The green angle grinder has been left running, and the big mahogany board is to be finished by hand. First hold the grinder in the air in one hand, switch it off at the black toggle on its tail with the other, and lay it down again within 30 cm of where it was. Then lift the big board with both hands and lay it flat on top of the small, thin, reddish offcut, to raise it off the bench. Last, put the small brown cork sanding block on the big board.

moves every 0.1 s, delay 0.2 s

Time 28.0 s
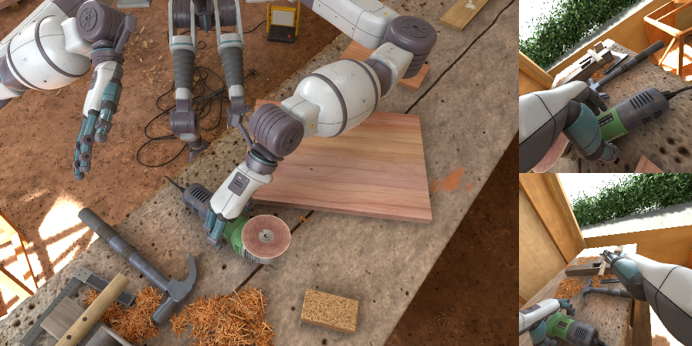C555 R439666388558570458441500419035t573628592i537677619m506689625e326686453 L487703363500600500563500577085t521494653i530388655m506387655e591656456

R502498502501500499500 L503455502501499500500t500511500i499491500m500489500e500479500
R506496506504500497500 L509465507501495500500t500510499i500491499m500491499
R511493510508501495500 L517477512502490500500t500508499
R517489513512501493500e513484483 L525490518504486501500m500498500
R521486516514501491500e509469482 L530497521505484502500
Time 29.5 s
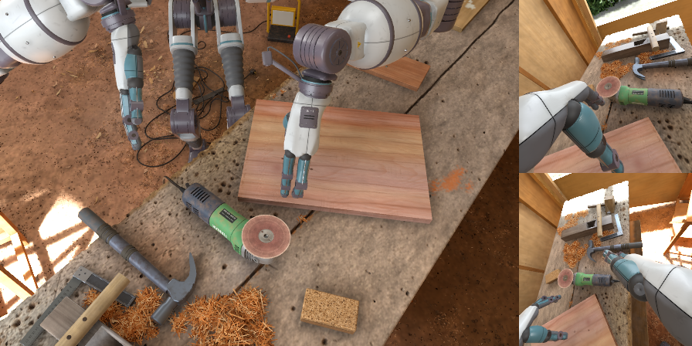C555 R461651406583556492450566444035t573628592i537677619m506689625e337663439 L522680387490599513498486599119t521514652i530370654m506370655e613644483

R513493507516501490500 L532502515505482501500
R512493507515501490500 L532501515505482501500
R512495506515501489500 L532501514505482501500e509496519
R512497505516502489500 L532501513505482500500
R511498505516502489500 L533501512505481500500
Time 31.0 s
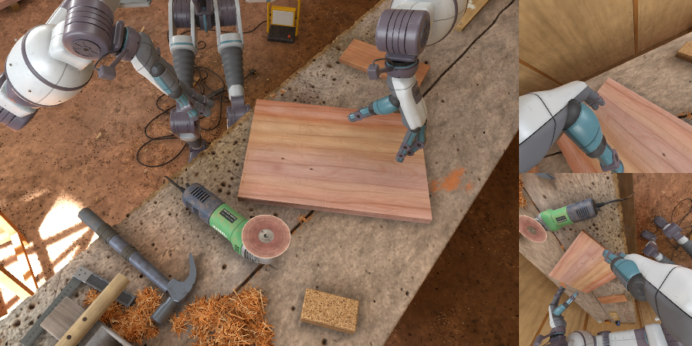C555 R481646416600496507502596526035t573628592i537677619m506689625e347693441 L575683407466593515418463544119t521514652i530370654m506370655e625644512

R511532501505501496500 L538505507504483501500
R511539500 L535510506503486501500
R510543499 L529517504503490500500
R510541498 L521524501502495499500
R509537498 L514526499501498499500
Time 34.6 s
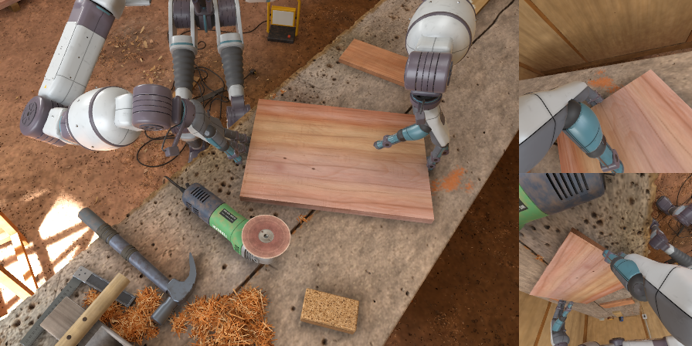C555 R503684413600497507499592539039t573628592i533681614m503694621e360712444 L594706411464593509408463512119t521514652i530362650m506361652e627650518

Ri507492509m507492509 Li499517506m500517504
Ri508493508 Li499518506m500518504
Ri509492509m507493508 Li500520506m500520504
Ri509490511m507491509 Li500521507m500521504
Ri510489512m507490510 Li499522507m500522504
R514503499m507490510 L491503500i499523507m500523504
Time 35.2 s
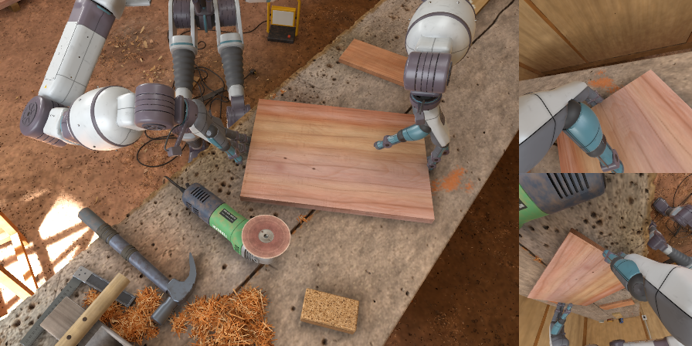C555 R503685414600499507498592539038t573628592i534681615m504693621e360711444 L595706411464593509408463512119t521514652i530364651m506362652e627650518

R516501498i510488512m507492509 L491502500i499523507m500524504
R520500498i510488513m507490512 L491500500i499524507m500524504
R522499498i511487513m507489513 L491499500i499524506m500524503
Ri511487514m506487515 L491498500i499525507m500525503
R518500499i511486515m506487515 Lm500525502
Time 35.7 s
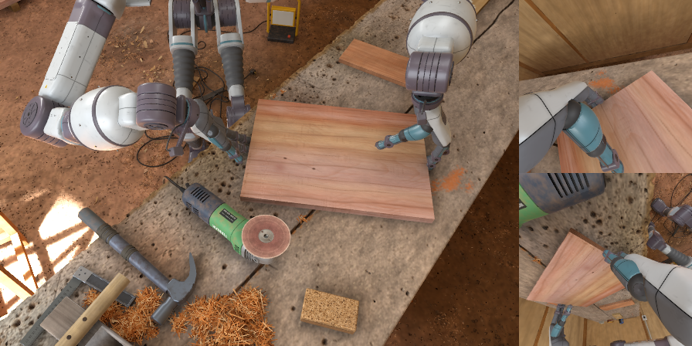C555 R504684413600501508496591540040t573628592i536682613m506695619e362710442 L596705411464593510408463511119t521514652i530367652m506366654e627650518

R517499499i510482519m506486516 L488498499i500525506m500525502
R517497499i510481520m505485516 L487497499
R516494500i509480521m504484517 L487496499i500526506m500526501
R516490500i508479522m503484518 L487494500
R516487500i506481520m501480521 L487493500i500527506m501527501
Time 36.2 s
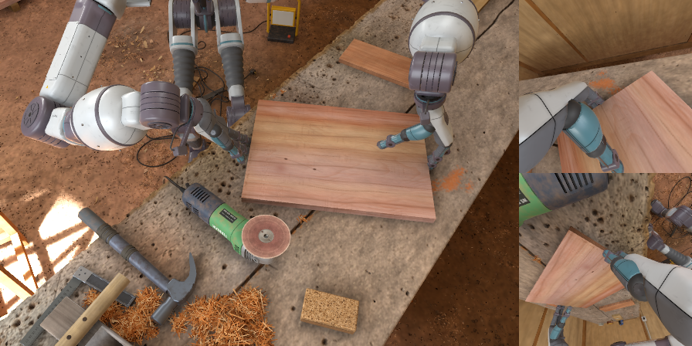C555 R505684413600503508494591541040t573628592i540683612m509695618e363709441 L596705411463592510408462511119t521514652i530367652m505366654e627650519

R516483501m500478523 L487491500i500528507m501527501
R516477502i503480522 L487485501m501528501
R516472502i502479523m498476525 L487479501i500529507
R516470502i501478524m497475526 L487475501i499529507m500528501
R517470502i500476525m496473527 L487474501i499529506m500528500e499492496
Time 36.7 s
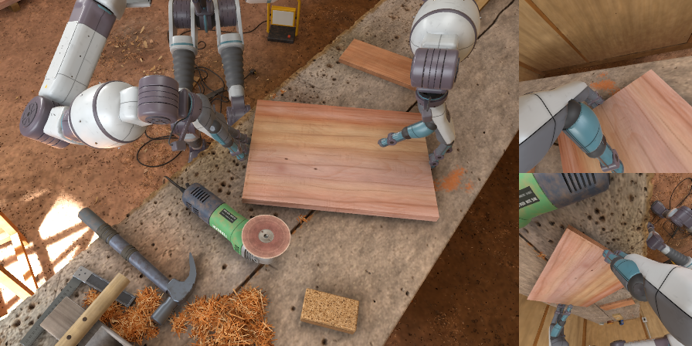C555 R505678412600502508495592538041t573628592i544684611m513696617e363705438 L596701411463592510408462511119t521514652i530368653m506367654e627649518

R517474502i500474526m496472528 L487478500i499529506
R517480502i499473526m495474526 L486484500i500529506m500528500
R517488502i499473525m495473526 L486492501i500530506
R518492501i499472525m495472526 Lm501529501
Ri500470525m496471526 L486497501
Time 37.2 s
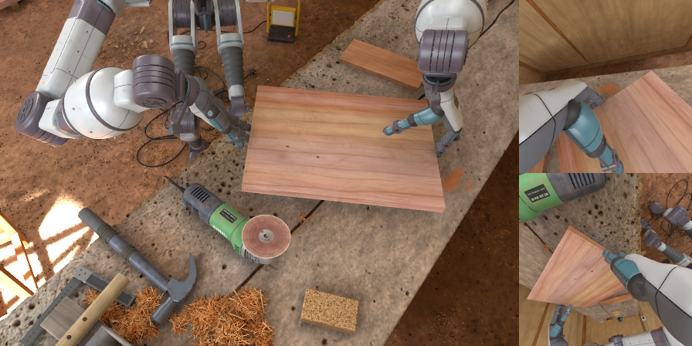C555 R504668413600503509494592538038t573628592i539681615m509693622e365699435 L597691410463592509408462511119t521514652i530369653m505368654e627647518

Ri502470525 Li499531506
Rm498472524 Lm500530501
Ri504471524m499473523
Rm500473522 Li499532506
R520495504i505471523 L486498503m501531501
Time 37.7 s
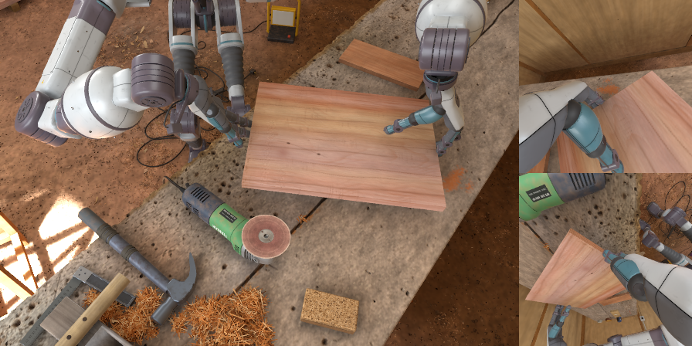C555 R504668413599504510493592538035t573628592i535677619m504689626e365699435 L597691410463592510408462511119t521514652i530369653m506368654e627647518

R523495508i505472523 L488497508i500533507
R527494514499505481500i506473522m501476520 L491497515
R531494522m501476520 L496497524500500504500
R534494529499505481500 L500498532i499534506m500532500
R536495534499504480500m500477520 L504498538500499504500
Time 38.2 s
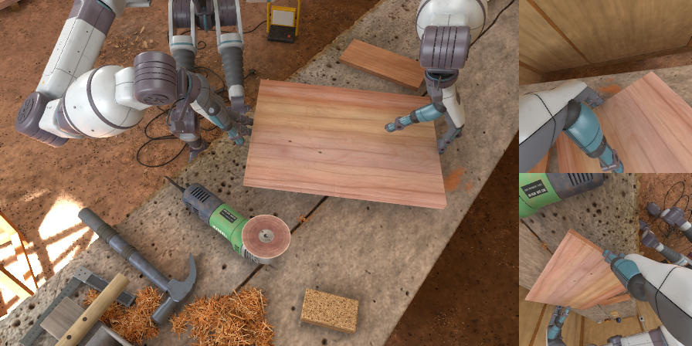C555 R506668416599504511492592538034t573628592i536676620m505688628e366699435 L599691414463592510408462511119t521514652i531369653m506368654e628647524

R536495537i505474521m500477520 L505498541
R536496538499504481500i505474521m500478519 L505499542500500503500
R536495537i505474521 L505499541501500503500i499533506
R537495537500504481500m500478519 L506498541501499504500m500532500
R537495537500503481500m500479519 L507498541m500532501e499504541
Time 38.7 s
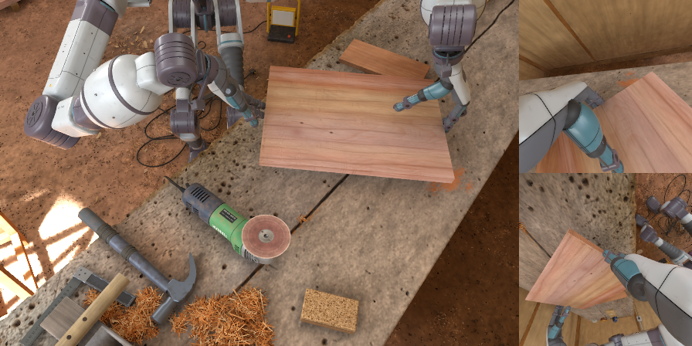C555 R515669434599504513492592538034t573628592i537676620m507688627e372702434 L609691434463593508408463508119t521514652i530370653m506369654e630648546

R537495536i505475521e523535512 L506499541500500503500i499533506e496506541
R537495536500503482500m499479518 L506499541500499503500e494505541
R537494536i505475521m499479518 L506498541e493505541
R537495537500504482500 L506499541501499504500
R537494537500504482500i504474521m498479518 L506499541
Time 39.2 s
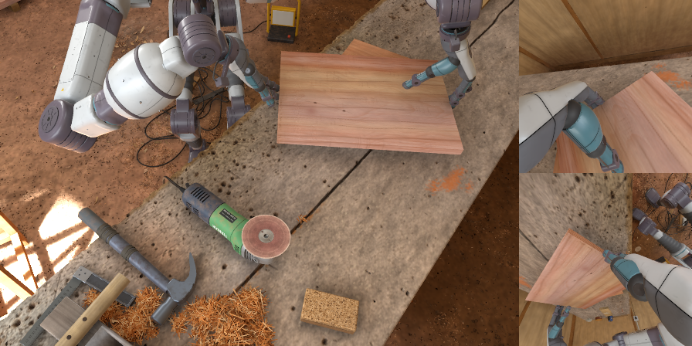C555 R526669454599503516491592538035t573628592i538677620m507689626e383702431 L620691458463593506408462505119t521514652i530370653m505369654e628650570

R537494536501504482500 L506500541501499503500
R537494536501503481500 L507499541
R537494536m498480518 L506500541501499504500e485495538
R537494536501504482500m498480518 L506499540500499504500e483493539
R537494536501504482500i503475521 L506499540
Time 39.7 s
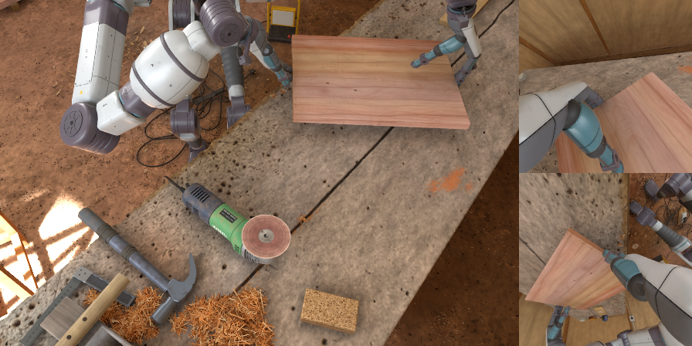C555 R536669471598503519490592537034t573628592i538677620m507689626e398703430 L630691477463593506407462503119t521514652i530370653m505369654e621651591

R537495535501504482500 L507499540500499503500m501532500e480487538
R536496534502504481500m497480518 L506501539e480486534
R534498531502504481500m498481518 L504504536501499503500e481492531
R532502527502504482500m498481518 L501508530e484501525
R529506522 L499511523500499504500
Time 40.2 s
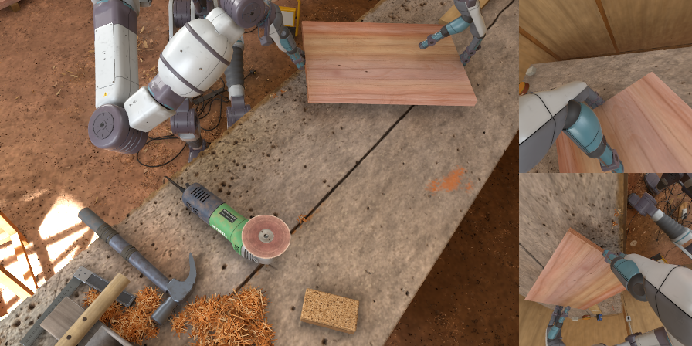C555 R547670491598503522489592537035t573628592i537678619m506689626e415705431 L641692500462593505407462500119t521514652i530370653m505369654e611645610

R526509515501505482500i505474522 L496513517
R522509509 L493514511
R519508505 L490512506m501533501
R516506502 L489510502
R511503501i505473522 L490507500
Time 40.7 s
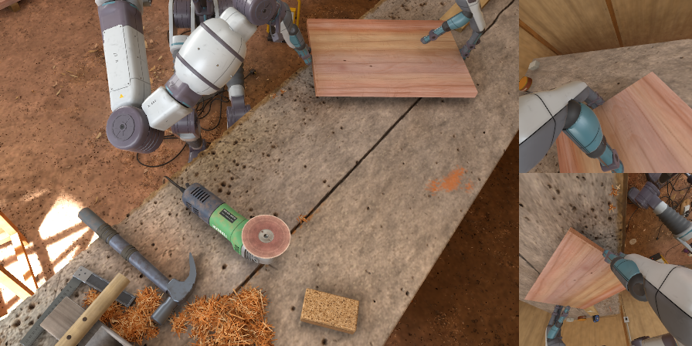C555 R551677499597503523488592537035t573628592i537678619m506690626e420710434 L645699509462592504408462499119t521514652i530370653m506370654e606646617

R506501500 L492503499
R501501499502505483500 L495500499m501530500
R496502499m498482516e475535521 L498499499i500527504m501527499e502503497
R493502500m498483515e473533520 L500499499i500524504m501524499e503504496
R492500500i504481515m498484513e475530519 L501498499i499519503m501518499
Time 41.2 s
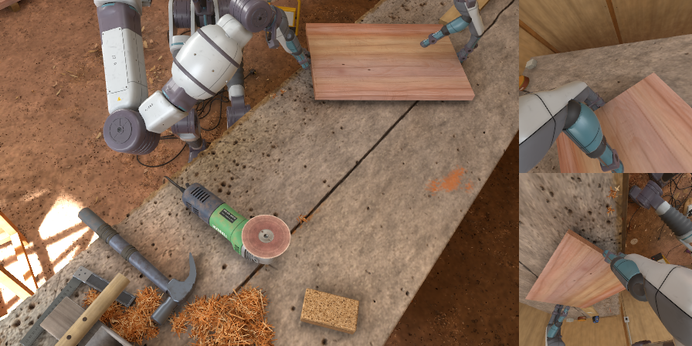C555 R547681499597499522492593537029t573628592i539671626m507684632e414714436 L647701509461592504408461499114t521514652i530380656m506380656e606646617

R493498501i501482513m499488510 L501498499i499514502m500512499
R495497500i501490508m499492506 L500498499i499508501m500507499
R498498500i501494505m500498501 L499498499i500503500m500502499
Rt500499500i501499501m501502498 Li500499500m500498500
Rt501500500m501503497 Li500495499m500494500
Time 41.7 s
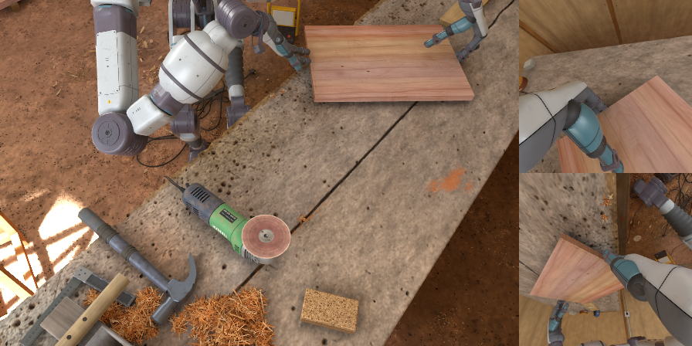C555 R542681499598493520499593538017t572628592i542660635m504672643e406719439 L648701509460591504408460499105t521514652i529388658m507389655e607646616

Rt500500499i500503497m501508493 Li500492498m500492500
R502500500m501511490 Li500491498m500490500
Rt499500500i499506495m501512489 Li500489497m499488499
Ri499507494m501509491 Li500489497m499490499
Ri498509493m500506494 Li500492497
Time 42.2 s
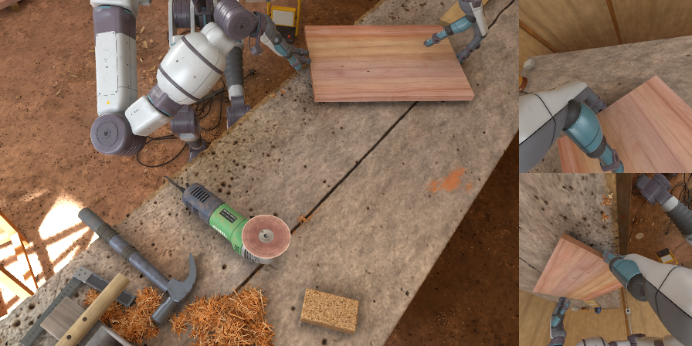C555 R542681499598490519502592538024t572628591i541663633m506682633e405721440 L648701508459591505409459499115t521514652i529380657m506378655e607646616

Ri497507494
Ri496505495m500501499
Ri498504495
Ri500504495
hold
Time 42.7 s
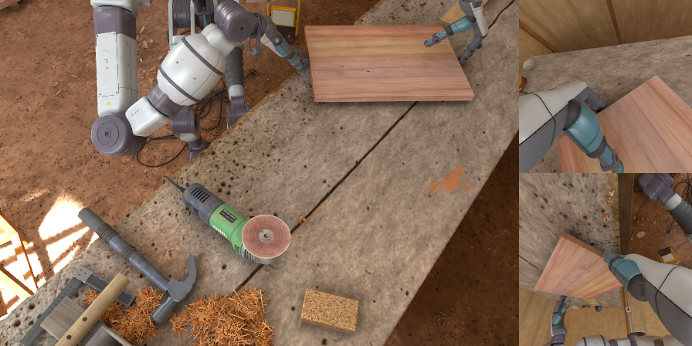C555 R543681499597488519504592538033t572628592i537674623m506690626e405722441 L648701508459591504409459499119t521514652i529376655m506370654e607646616

hold
hold
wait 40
R496495500 L500496500t500493502i501499500m500502500
R490489500 L500491500t500489502i501502500m500506500
R482479500 L495482500t500487501i500505499m500509500
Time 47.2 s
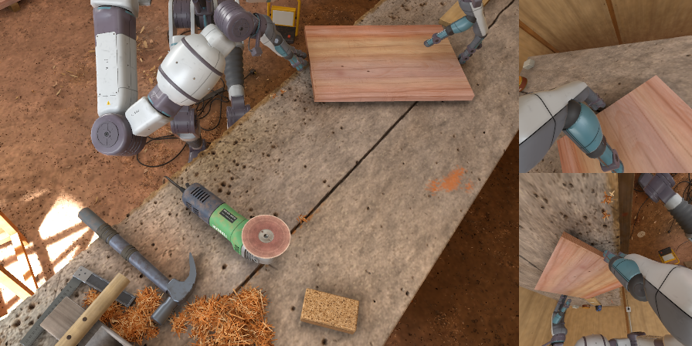C555 R542680499597488519504592538035t572628592i538677619m506689626e405722441 L648700508459591504409459499119t521513652i529376655m506370654e607646616

R476472500 L489476500t500490500i500508499m500510500e499500502
R472468497 L481472500t500498499i500503499m500505500
R471468491500500501500 L474472498500501500500t500498500i500503500m500505500e498489501
R471472483500499503500 L470476488500503500500i500501500m500501500e501480497
R470478475500499504500 L470482477499506499500t500494500i500504500m500502500
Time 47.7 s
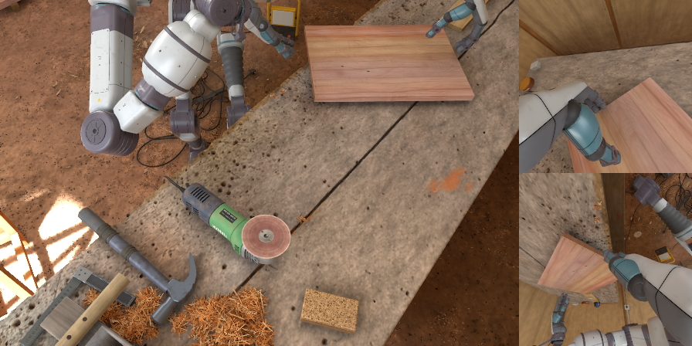C555 R530666497598489518503592538035t572628592i538677619m506689626e400712434 L640688508460591504409460500097t521500653i530383655m506381654e606644616

R471483467500498505500 L472490464498509499500t500499500i500501500
R472485463500498506500 L474496455498512499500t500499500i500501500
R473486461500498506500 L475499450497513499500t500503500m500503500e523504463
R473486461499499506500 L475500449497513499500t500502500e523506460
R473486462500499506500 L475499450497513499500e522506458
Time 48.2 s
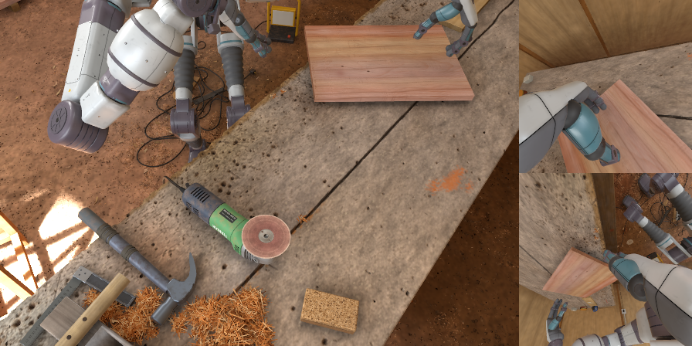C555 R514657481598499521493592538035t572628592i538677619m506689626e382700430 L626683489463593508409462517092t521497653i530386655m506384654e614641604

R472486462500498506500 L475499450497513499500e520504458
R472487462500498506500 L475499450496513498500e518505456
R472487462500499506500 L474500450496513498500e516505454
R472486462500499506500 L474499450496513498500e515507454
R472487462500499506500 L475499451497512499500
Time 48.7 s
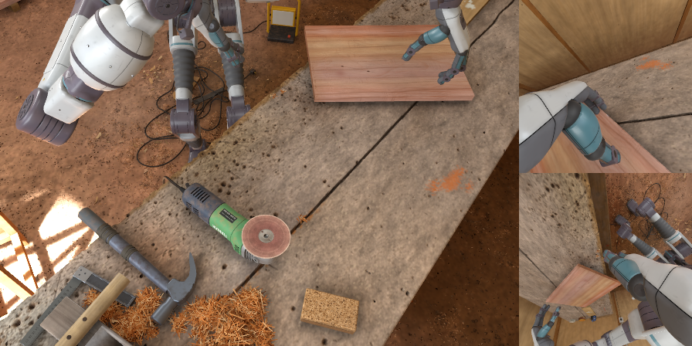C555 R499650461597511524481591537035t572628592i538677619m506689626e368690429 L612682462469594511415467541092t521498653i530386655m506386654e625643580

R474488463499499506500 L475498450496512499500
R476490466500499506500 L475500450496513498500
R482492474500499504500 L474499450496513498500
R489495483500499503500 L475499450497513498500
R495498492 L475499450497513498500
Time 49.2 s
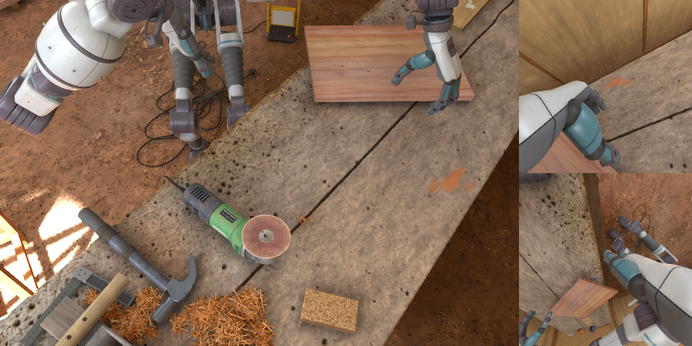C555 R485644444594520526471588536035t572628592i538677619m506689626e360681430 L599682435474596513427472562092t521498653i530386655m506386654e630646553

L475499450496513498500
L475499451496513498500
L475499451496513498500
L474499450496512498500e492505452
L475499450496512498500e490502454
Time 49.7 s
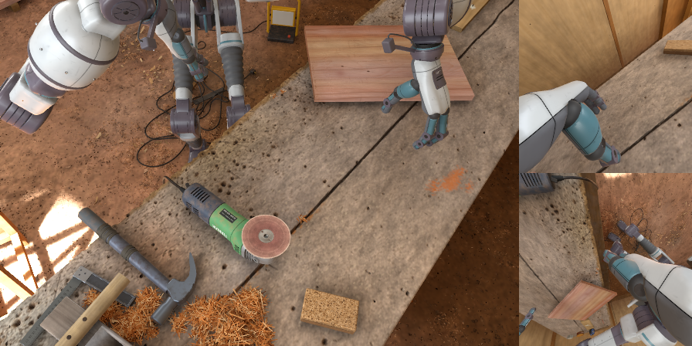C555 R484644442594522526469588536035t572628592i538677619m506689626e360680430 L584682406482597514445478581092t521498653i530386655m506386654e628651524

L475499450496513498500
L475499451496513498500
L475500451496513498500
L475499450496513499500e483503458
L476499450496513499500e481501459
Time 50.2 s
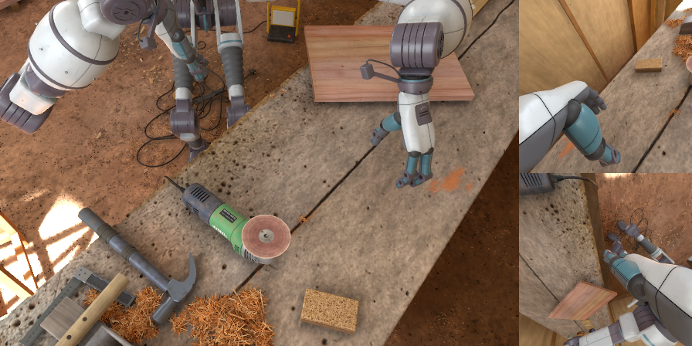C555 R484644442594522526469588536035t572628592i538677619m506689626e360680430 L572681382487598512463484592092t521498653i530386655m506386654e621653499

L476498451495513498500e479502460
L475498451495512498500e478501462
L475500451496512498500
L476500450496513498500
L476500450495513498500
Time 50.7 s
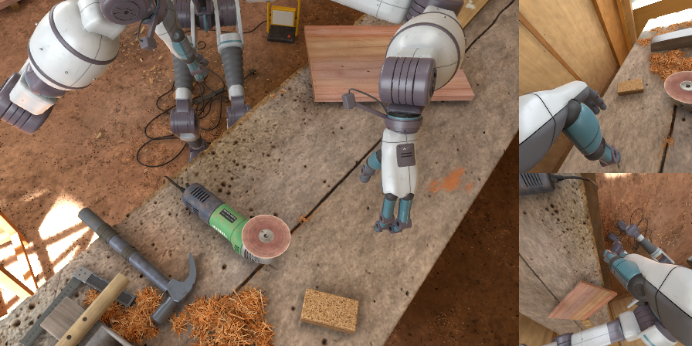C555 R484644442594522526469588536035t572628592i538677619m506689626e360681430 L557681352493599509488490599092t521498653i530386655m506386654e608654476

L477501451495512498500e470499464
L477503453496512498500
L479509458496512498500
L480517462496512498500
L483522466496511498500
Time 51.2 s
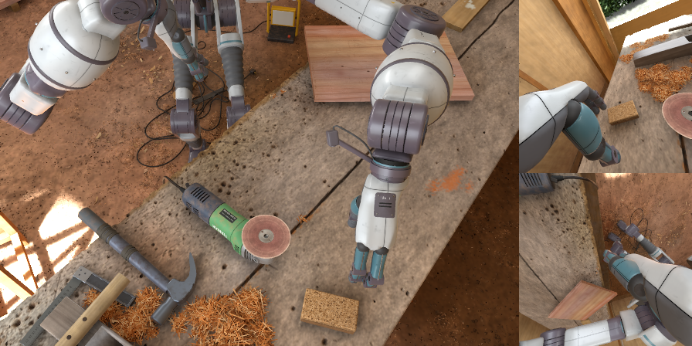C555 R484644442594522526469588536035t572628592i538677619m506689626e360680430 L545683330497600505510495599092t521498653i530386655m506386654e591654456

L485523471496509499500
L490518479497506499500
L494512486498504499500
L498505493
L501502498499501500500
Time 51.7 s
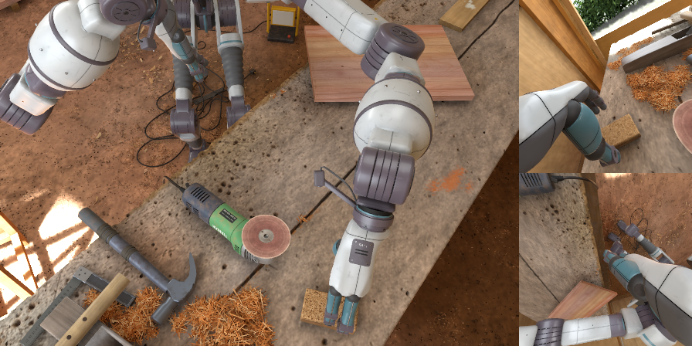C555 R484644442594522526469588536035t572628592i538677619m506689626e360681430 L537693316500600501525499597092t521498653i530386655m506386654e579659447

hold
hold
hold
hold
L500500501
hold
